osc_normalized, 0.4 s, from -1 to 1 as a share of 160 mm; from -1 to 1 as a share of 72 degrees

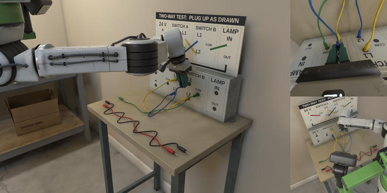R 999 -67 136, 34 -1 -94, 0 100 -1, 11. Base. Camera 249 -712 499, 58 71 -40, 77 -63 -2

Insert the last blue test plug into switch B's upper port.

[0.122, -0.005, 0.011, 0.009, -0.010, 0.001, 0.99, 0.000, 0.000, 0.000]
